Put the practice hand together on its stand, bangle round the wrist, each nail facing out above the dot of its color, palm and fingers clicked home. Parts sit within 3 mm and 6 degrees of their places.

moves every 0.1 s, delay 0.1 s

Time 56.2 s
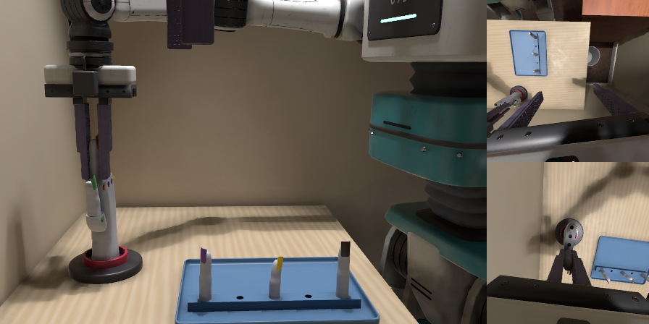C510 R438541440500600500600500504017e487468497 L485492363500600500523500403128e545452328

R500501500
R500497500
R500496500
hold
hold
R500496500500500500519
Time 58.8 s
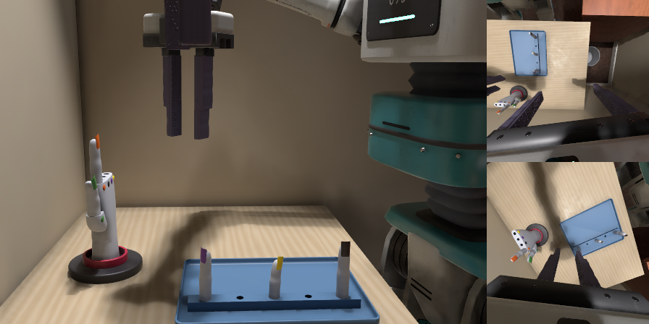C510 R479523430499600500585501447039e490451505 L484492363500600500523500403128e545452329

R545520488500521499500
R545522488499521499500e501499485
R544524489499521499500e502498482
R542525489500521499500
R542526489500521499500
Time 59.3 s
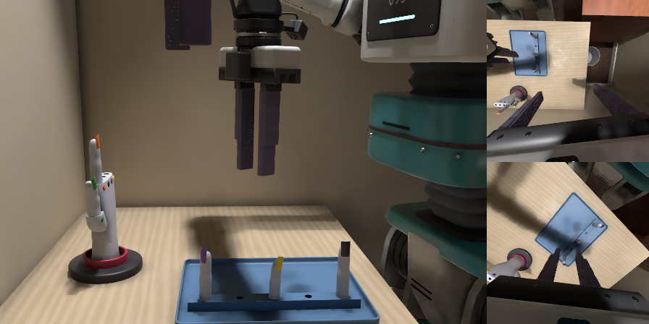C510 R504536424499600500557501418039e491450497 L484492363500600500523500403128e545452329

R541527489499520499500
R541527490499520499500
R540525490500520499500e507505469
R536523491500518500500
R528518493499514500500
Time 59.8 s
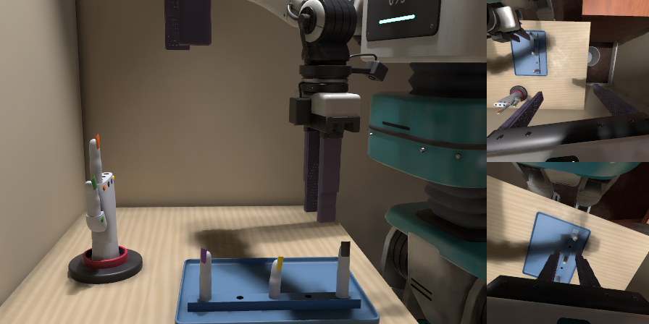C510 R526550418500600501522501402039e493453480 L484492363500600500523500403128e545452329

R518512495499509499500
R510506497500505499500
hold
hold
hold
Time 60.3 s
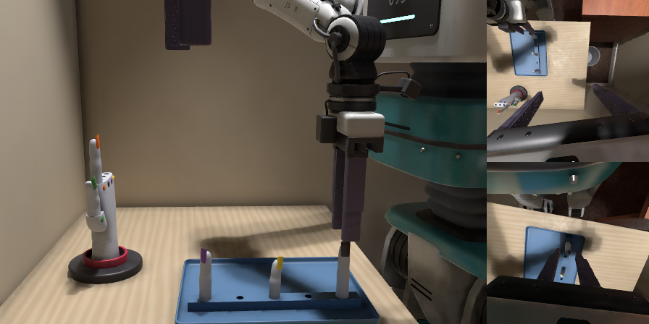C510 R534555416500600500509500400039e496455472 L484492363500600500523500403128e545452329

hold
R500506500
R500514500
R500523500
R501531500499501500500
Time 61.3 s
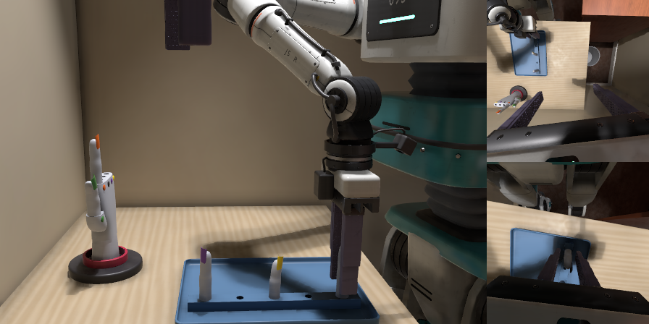C510 R534575416500600500509500400039e496467467 L484492363500600500523500403128e545452329

R500502500
hold
R500500500500500500461
hold
hold
hold
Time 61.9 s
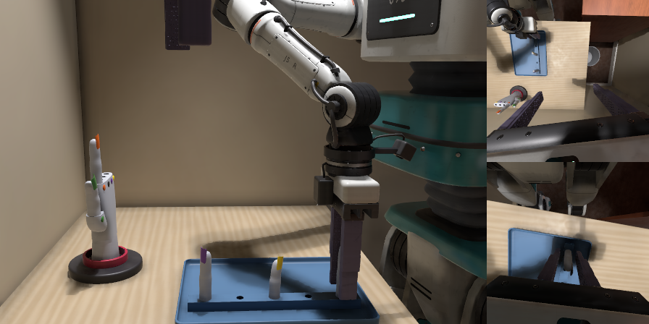C510 R534577416500600500509500400033e495469468 L484492363500600500523500403128e545452328

hold
hold
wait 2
R500494500
R499486500500499500500
R493475502500496500500
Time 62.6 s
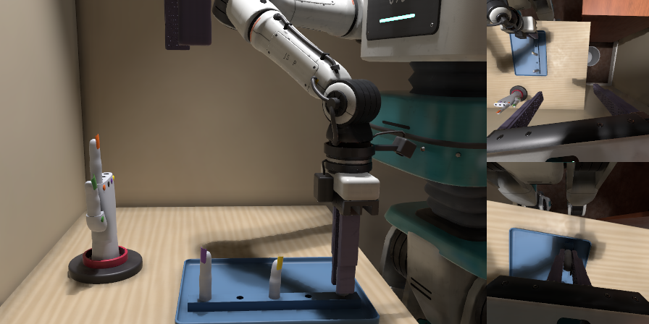C510 R534575416500600499509499400017e495469468 L484492363500600500523500403128e545452328

R485467505500493500500
R474466509501488500500
R465468512501482500500
R461469513500480500500
R460469513500480500500
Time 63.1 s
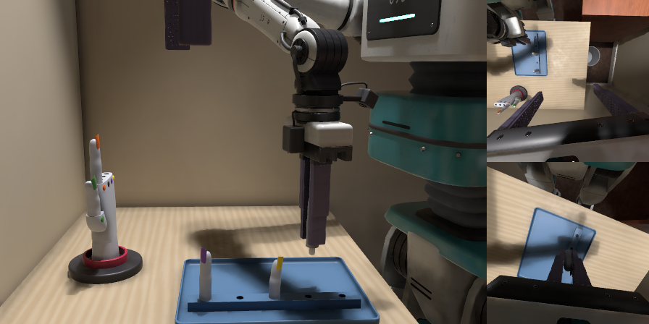C510 R523559420500600500528500404017e492459480 L484492363500600500523500403128e545452328

R460469513501480500500
R461469512501480500500e500487527
R459470512500480501500
R459472513500480501500
R458473514501480500500
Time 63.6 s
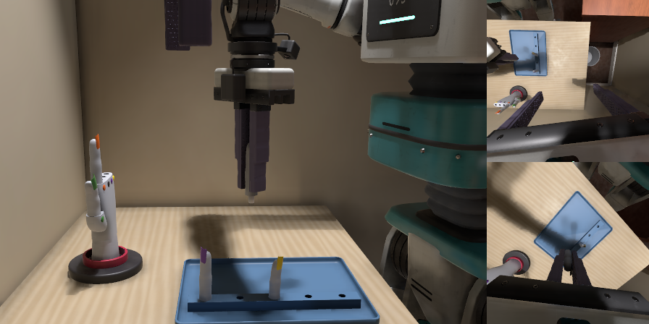C510 R498540427500600499565499424017e490452499 L484492363500600500523500403128e545452329

R457475514501480500500
R456477514500480501500
R455479515500479501500e501497510
R454480515500479501500
R453482515501480501500
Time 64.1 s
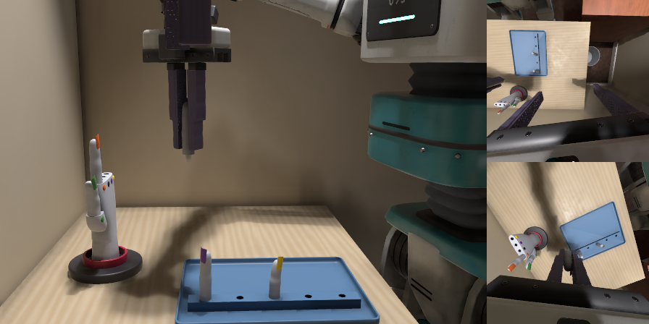C510 R473526435501600499589499454017e490452508 L484492363500600500523500403128e545452329

R453484515501480501500
R453486515500480501500
R452490515500480501500
R454497514500480501500e498504485
R464513511500485501500
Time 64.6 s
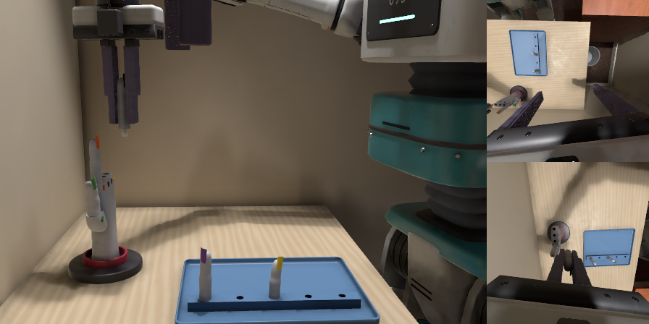C510 R449519443501600500599499487017e489455507 L484492363500600500523500403128e545452328

R475526507500490502500
R487526503501494502500
R496518500
R499508500
R500502500
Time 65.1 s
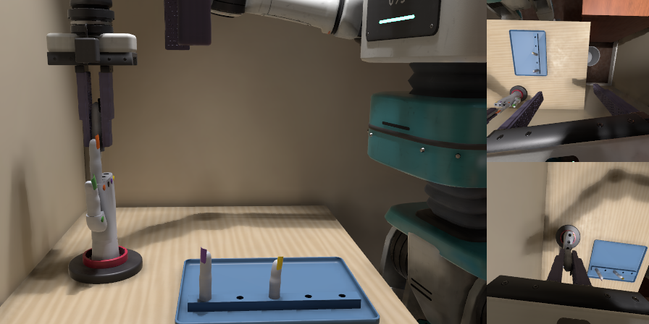C510 R438529447500600500600500505017e487461502 L484492363500600500523500403128e545452329

hold
hold
R500505499
R501510499
R501515498499499499500
R500516498
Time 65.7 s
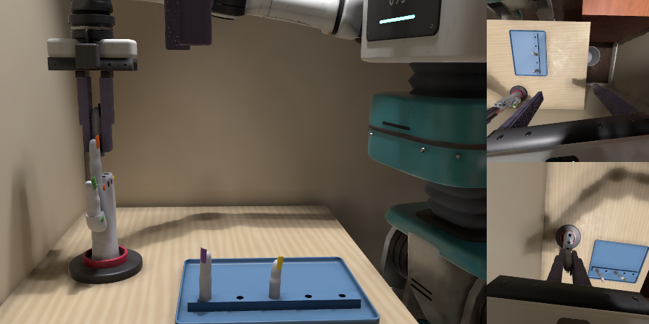C510 R438532446500600500600500505017e487462503 L484492363500600500523500403128e545452329

R500512499
R500507499
R500505500
R500505500
R500505500
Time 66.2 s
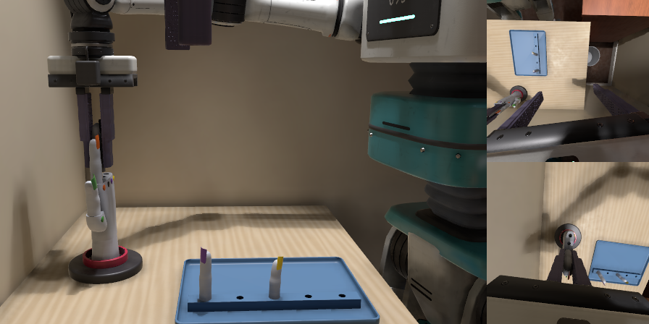C510 R438538446501600499600499506017e487465502 L484492363500600500523500403128e545452329

R500505500
hold
hold
hold
R500502500
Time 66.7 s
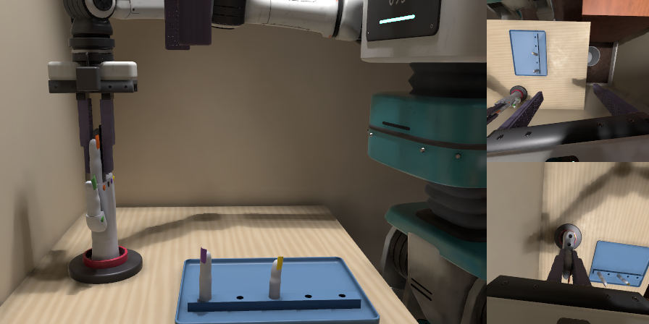C510 R438539446501600500600499506017e487467502 L484492363500600500523500403128e545452329

R500505500
R500508500
R500508500
R500511500
R500513500e500502499
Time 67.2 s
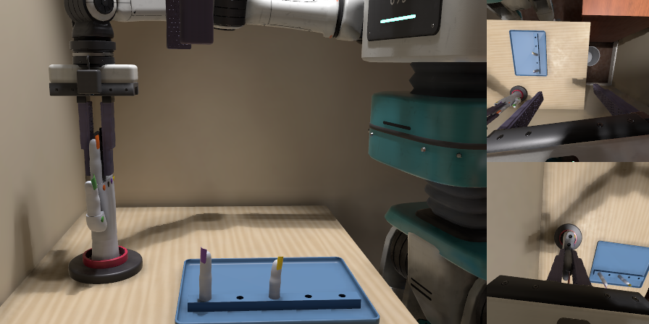C510 R438541446500600499600500505017e487467503 L485492363500600500523500403128e545452329

R500513500
hold
R500509500
R500505500
R500501500
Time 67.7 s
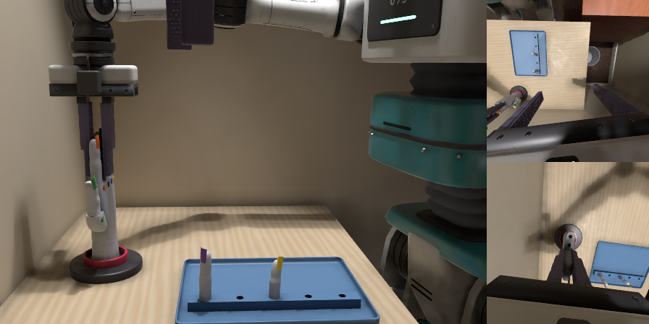C510 R438541446500600500600500505017e487466502 L485492363500600500523500403128e545452329

R500497500
hold
R500496500
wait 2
R500496500500500500519
hold
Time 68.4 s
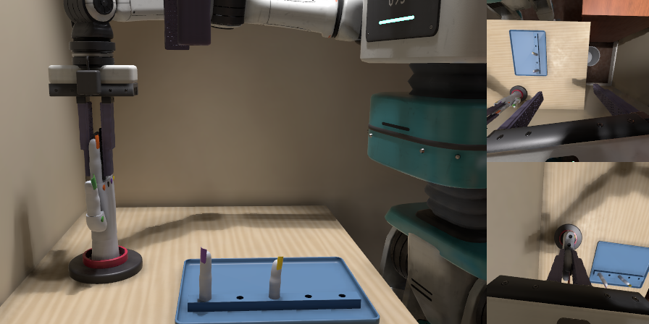C510 R438541446500600500600500505017e487466503 L484492363500600500523500403128e545452329

hold
hold
R501498500
hold
R501499500
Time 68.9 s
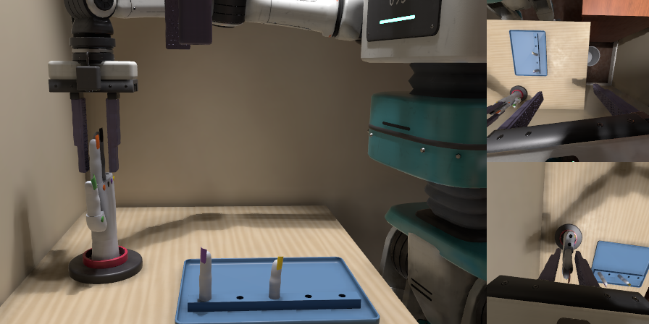C510 R438539446500600500600500505036e487466502 L484492363500600500523500403128e545452329

R501492500
R500480500
R500466500
R505458497500505500500
R512455491500514500500e505475496
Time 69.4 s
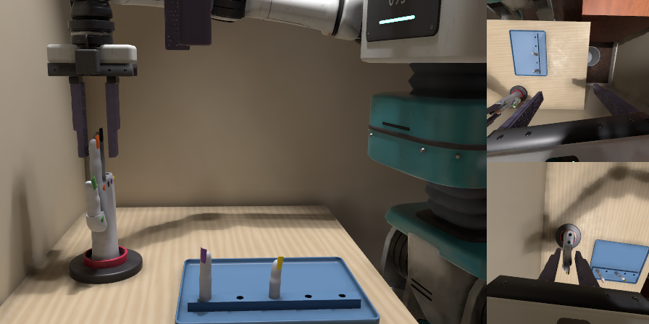C510 R438531446500600500600500505036e487462502 L484492363500600500523500403128e545452329

R521464486501523499500e506476495
R528479481501531499500e505482496
R531493478500536500500
R531501477500537500500
R530507479500537499500
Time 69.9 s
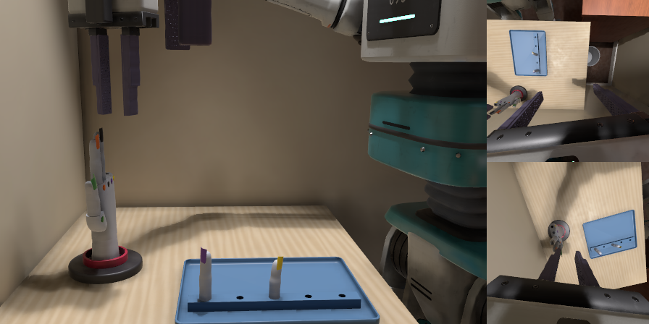C510 R450515437500600500591500459036e490451501 L484492363500600500523500403128e545452328

R528512480500538499500e502496493
R525517482500538499500e502496492
R523521483500537500500e501500492
R522526484499537500500e500503492
R521530485499538499500e500504492
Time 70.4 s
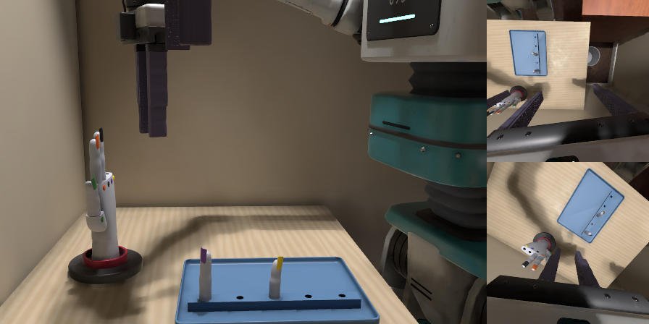C510 R465523427500600500541501409036e491450497 L484492363500600500523500403128e545452328

R520531487500538499500
R519532487500537500500
R519532486500537500500
R520532486499538500500e501506483
R518531487499536500500e502505483
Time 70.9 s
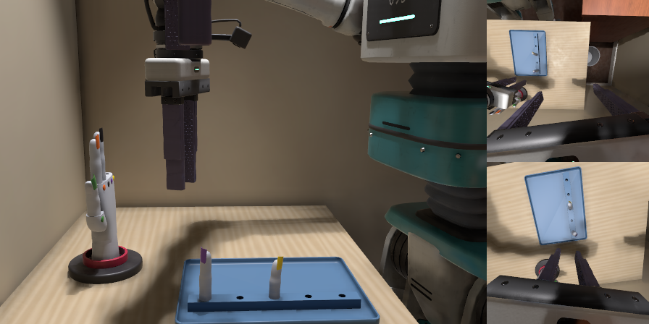C510 R476540419500600500471500404036e491453490 L484492363500600500523500403128e545452329

R517530488500532500500e502509483
R512526491500524500500e502508486
R506519495499513500500
R502511498499505500500
R501505500
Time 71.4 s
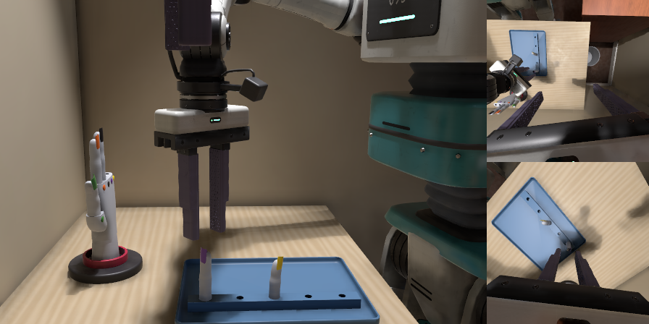C510 R484555413500600500428500431036e492457481 L484492363500600500523500403128e545452329

hold
hold
R499505500
R499512500
R499522499
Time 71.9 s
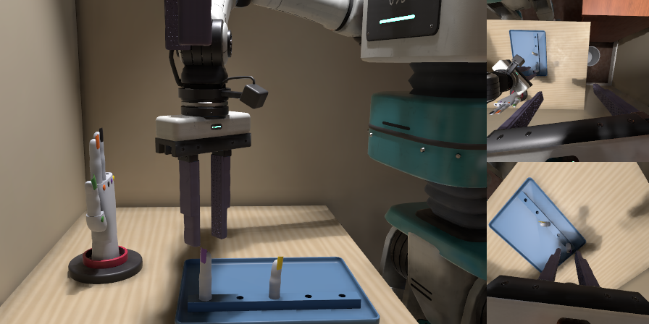C510 R484557413500600500427500432036e491458481 L484492363500600500523500403128e545452329

R499529499500499500500
R500532500
R500530500
R500523500
R500515500e501507495
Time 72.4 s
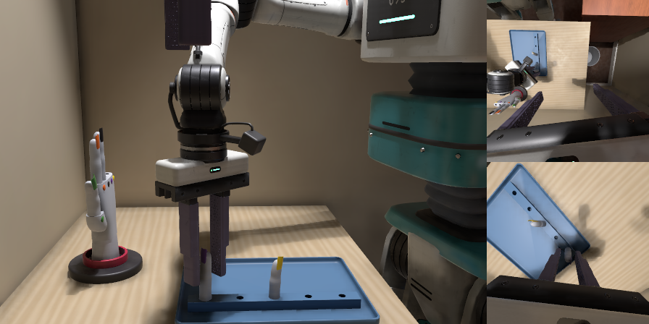C510 R484572413500600500427500431036e491468478 L484492363500600500523500403128e545452329

R500507500
hold
hold
R499500500500500500464
hold
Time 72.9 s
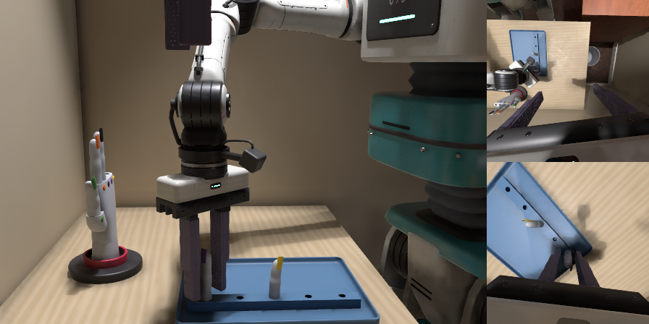C510 R484576413500600500428500431036e491470477 L484492363500600500523500403128e545452328

hold
hold
hold
hold
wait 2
R500493500
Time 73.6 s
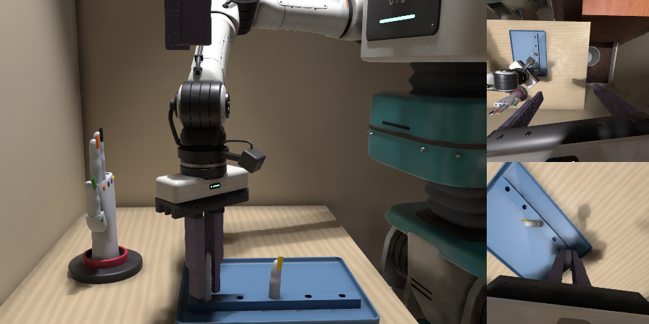C510 R484577413500600500428500431016e491470477 L484492363500600500523500403128e545452328

R500485500500499500500
R496473503500493500500
R492463507501485500500
R487459511501475499500e498479519
R484459515500467499500e498479521
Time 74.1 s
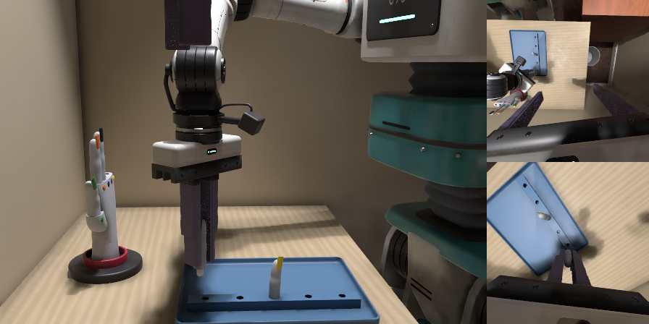C510 R481563415500600500440500420016e490464481 L484492363500600500523500403128e545452328

R481459516500464500500
R481459516501463500500
R481460517501463500500
R481460517501463500500
R480460517501462500500e502488515
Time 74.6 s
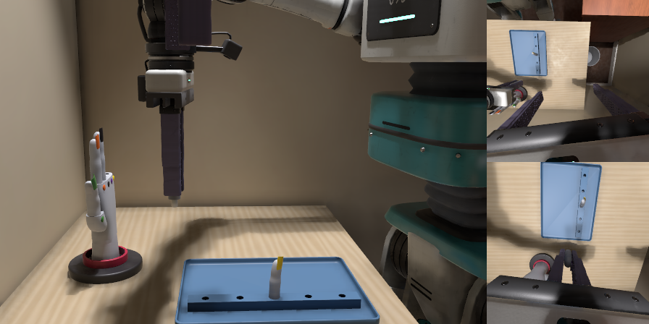C510 R472542423500600500499500400016e489455493 L484492363500600500523500403128e545452328

R480461517500462500500e502488513
R478464518500463500500e501492511
R476468520501463500500e501495510
R474472522501463500500e501497509
R471475524500462500500e501498509
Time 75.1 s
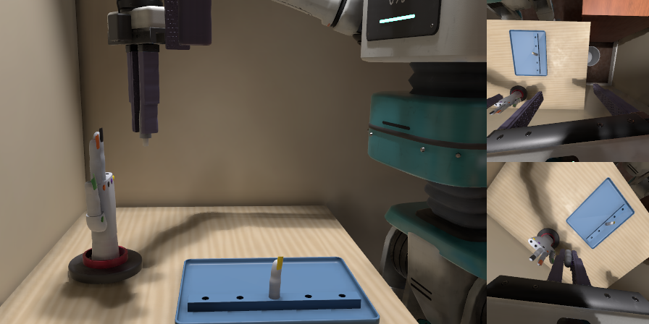C510 R458520434500600500571500429016e490450502 L484492363500600500523500403128e545452328

R469480527500462500500e500500508
R467486528501463500500e499504504
R468502527501465501500e497509504
R472518524500469501500e495515506
R481532516500479501500e495517506
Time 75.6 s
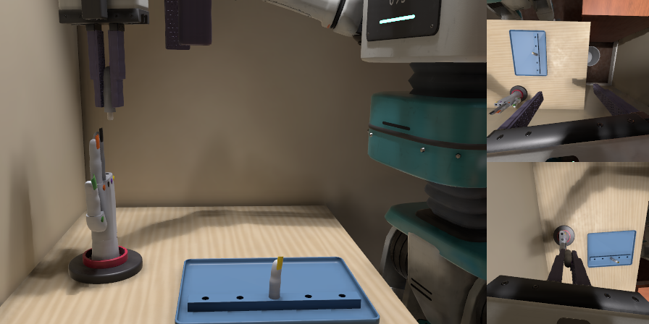C510 R441514449500600501600500491016e490452505 L484492363500600500523500403128e545452329

R492538507500491501500e496516506
R498531501500497501500
R500519500500499500500
R500508500
hold
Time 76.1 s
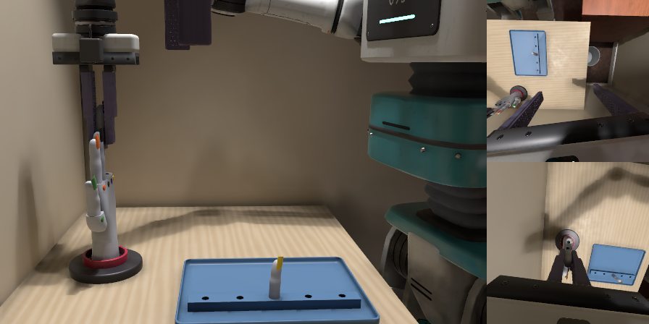C510 R438529452500600501600500505016e488460508 L484492363500600500523500403128e545452328

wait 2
R500500500
R500503499
R500507499
R500512498
R500516498500501500500
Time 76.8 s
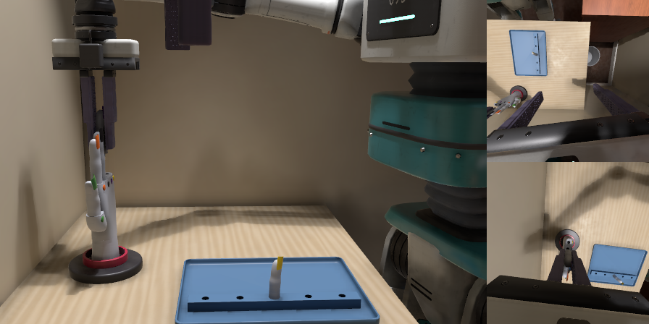C510 R437531452500600501600500505016e488461507 L484492363500600500523500403128e545452328

R500515498
R500510499
R500506500
R500505500
R500505500
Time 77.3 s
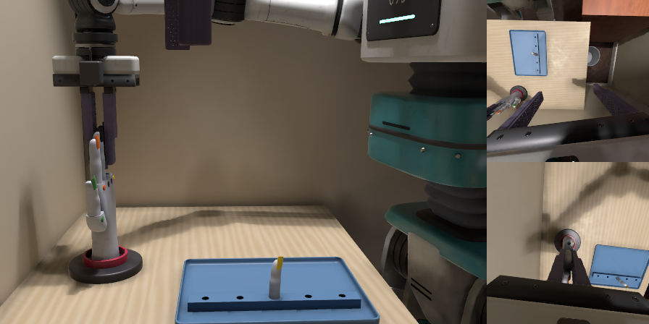C510 R438537451500600501600500504016e487464507 L484492363500600500523500403128e545452328

R500505500
R500503500
hold
R500500500
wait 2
R500503500
R500505500
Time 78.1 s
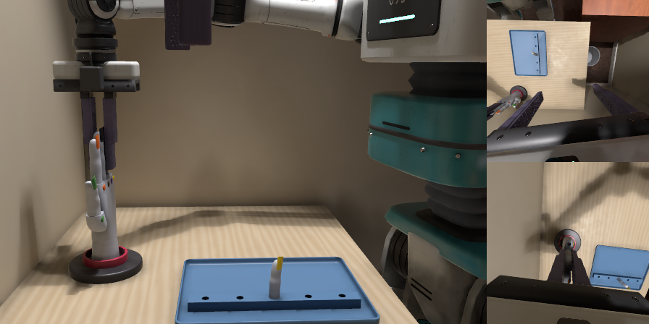C510 R437539451500600501600500504016e487465507 L484492363500600500523500403128e545452328

R500507500
R500508500
R500511500
R500513500
R500513500
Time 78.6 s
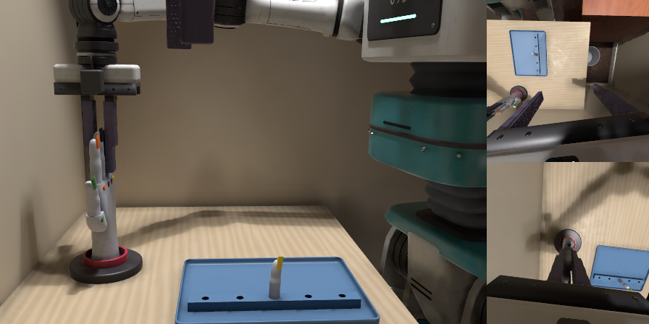C510 R437541451500600500600500504016e487466507 L485492363500600500523500403128e545452329

R500512500
R500509500
R500505500
R500500500e500496499
R500497500
R500496500
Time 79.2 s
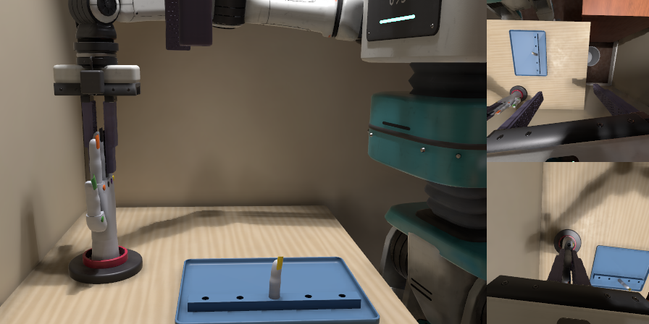C510 R438541451500600501600500504016e487466507 L484492363500600500523500403128e545452328

hold
hold
R500496499500500500519
hold
hold
R500496500
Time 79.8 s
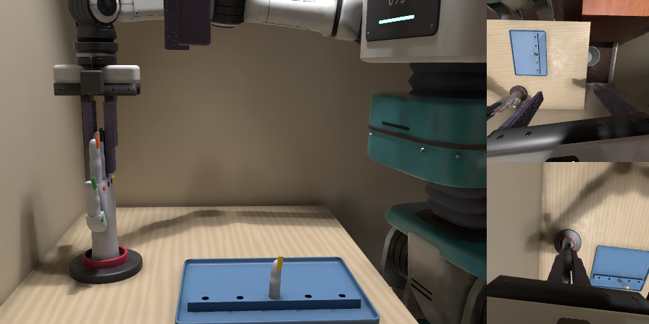C510 R437540451500600500600500504027e487465507 L484492363500600500523500403128e545452329

hold
hold
R500498500
R500492500
R501481500
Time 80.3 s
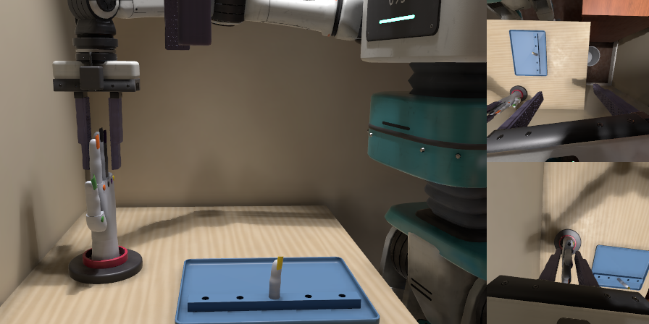C510 R437539451500600500600500504035e487465507 L484492363500600500523500403128e545452329

R501469501
R503459499
R507453496500502500500e505476497
R518460490500506500500e506476500
R532475483500509500500e505482503
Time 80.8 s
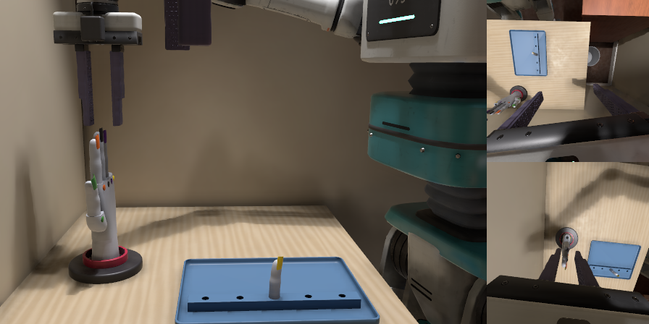C510 R440518450499600500600501501035e489456507 L484492363500600500523500403128e545452329

R541491479500511500503e504488505
R544504477500513499500e502494502
R544513477500513499500e501497498
R543518477500513499500e500499495
R542520478500513499500e499501492
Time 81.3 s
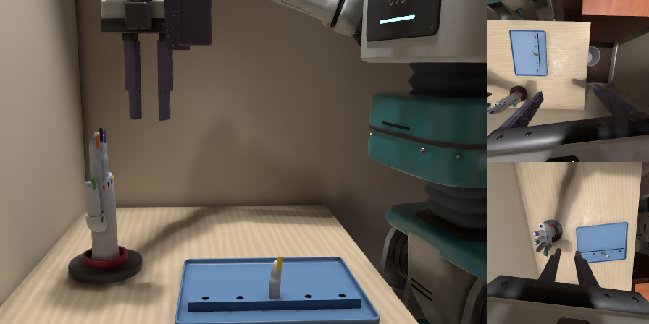C510 R463518438499600501598501478038e490450508 L484492363500600500523500403128e545452329

R541523479500513499500e499502489
R540526479500513499500e499504486
R538528480499514499500e499504484
R537530481499513500500e499506482
R536532481500513500500
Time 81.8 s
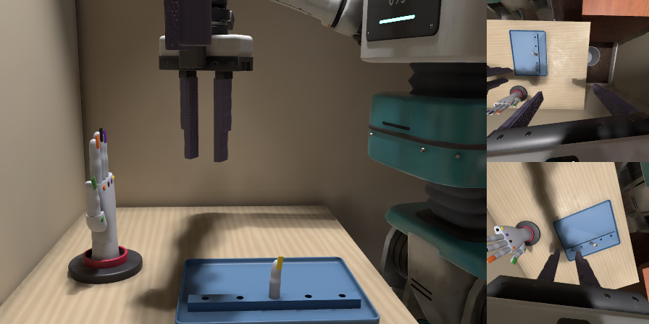C510 R485532426500600500589501454038e490451501 L484492363500600500523500403128e545452329

R535532481500513499500
R535533481499513499500
R533532483499512500500
R529530485499511500500
R521525489500508500500e503509480
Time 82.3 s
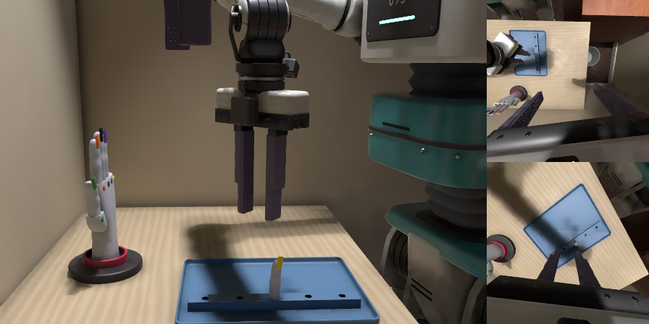C510 R503548417500600501577501436038e490457487 L484492363500600500523500403128e545452329

R510518495e502506488
R503511498e500505496
R500505500e499503501
Re499501502
hold
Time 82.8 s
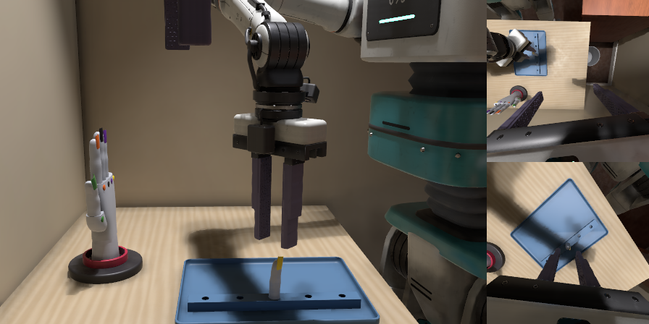C510 R509557414500600501572501431038e491461481 L484492363500600500523500403128e545452329

hold
R500505500
R500511500
R500520500499500500500
R500528500
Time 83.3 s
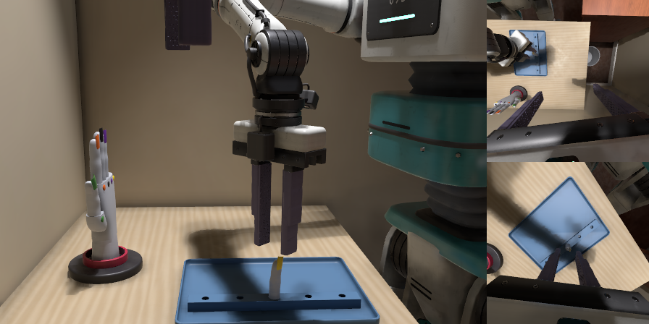C510 R509561414500600500572500431038e491462480 L484492363500600500523500403128e545452328

R500531501e500515495
R500529500e501513494
R500522500
R500514500
hold
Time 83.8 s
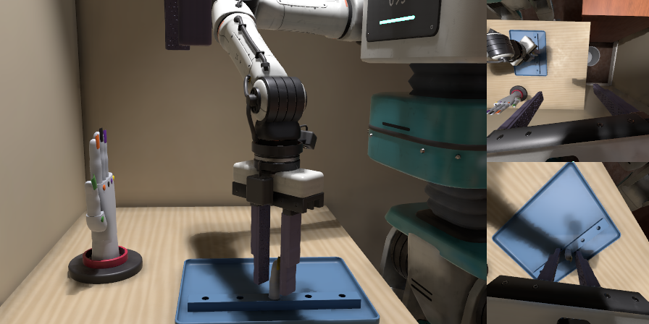C510 R509575415500600500572500431038e491470478 L484492363500600500523500403128e545452329

R500501500
R500500500
R500500500500500500461
hold
hold
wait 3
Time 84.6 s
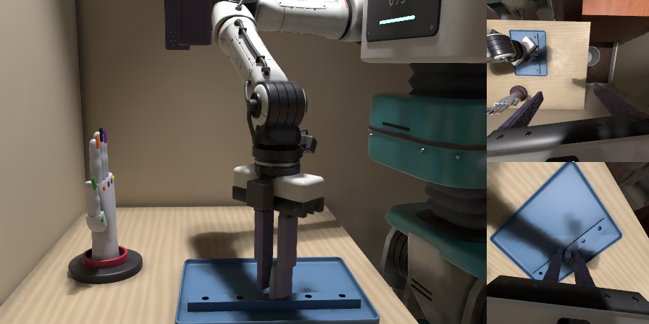C510 R509576415500600500572500431015e491472477 L484492363500600500523500403128e545452329

hold
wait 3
R500494500
R499486501
R494474504500498500500
R487464508500496499500
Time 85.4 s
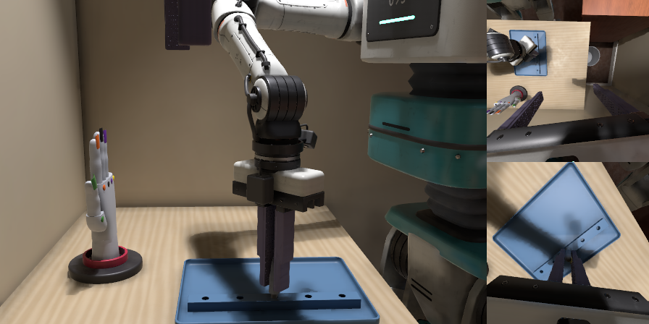C510 R508573415500600500572500431015e491470478 L484492363500600500523500403128e545452329

R478461513500492499500
R471463518500489500500e497478528
R469463520501488500500
R468462520501488500500
R468463520501488500500
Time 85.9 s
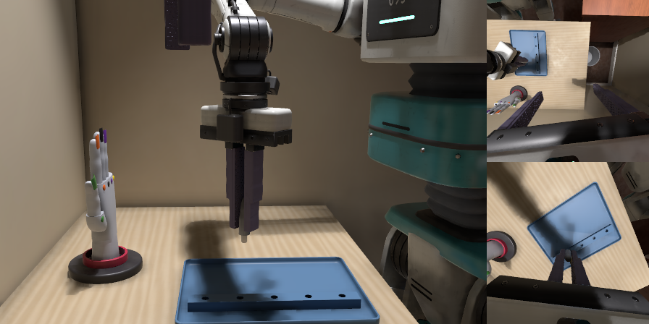C510 R496553422500600499582499443015e489458493 L484492363500600500523500403128e545452329

R467464520500488500500
R466465520500488500500e503487523
R465466521501488500500
R464467522501488501500
R463470523500488500500
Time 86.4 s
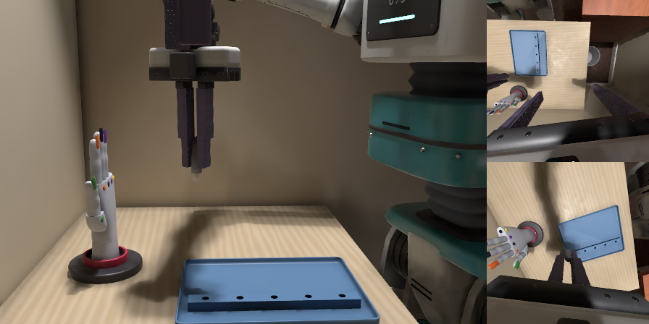C510 R479534432501600499592499462015e490452507 L484492363500600500523500403128e545452328

R461472523500488500500
R460474524500488501500
R460477525500488501500e502496506
R459482526501488501500e501497501
R458495525501488501500e498506498
